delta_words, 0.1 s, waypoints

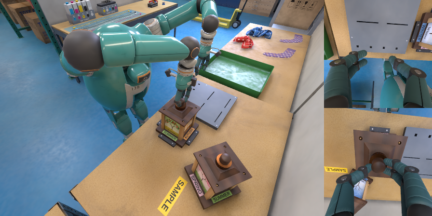R 87 460 473, 0 100 0, 50 0 86, 22, tips 0 -20 145, 12 20 146, -12 17 146. L 214 471 732, -1 100 -1, -61 -1 -79, 49, tips 0 34 145, 12 -33 146, -12 -33 147. Base. Camera 647, 1 73 68, 100 -1 0

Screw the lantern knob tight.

R down 1 near 1 cw 1 close 14t500506498i500495499m500496499 L right 0 tipaway 1 close 1t500499500i500500500m500500500 B500499500
